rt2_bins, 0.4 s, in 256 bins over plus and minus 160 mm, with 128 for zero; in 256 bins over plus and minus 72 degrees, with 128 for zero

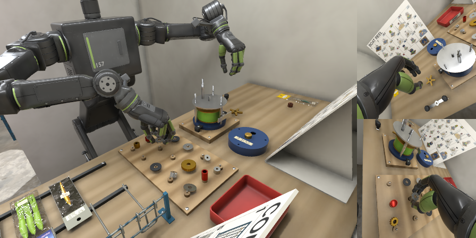R 477 -64 49, -1 1 -100, 64 77 0, 21, tips 15 30 124, 24 66 126, 6 67 125, -10 42 56, -22 41 51. L 467 292 173, 0 0 -100, -100 9 0, 20, tips 15 -29 124, 24 -64 125, 6 -64 125, -10 -40 66, -21 -39 60. Base. Camera 920 -343 408, -67 55 -49, 66 75 -7

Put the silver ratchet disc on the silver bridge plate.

0 125 153 174 128 128 128 237 128 128 128 128 128 128 128 128 128 128 129 128 128 128 128 128 128 128 128 128 128 201 128 128 128 128 128 128 128 128 128 128 128 128 128 128 128 128 128 128
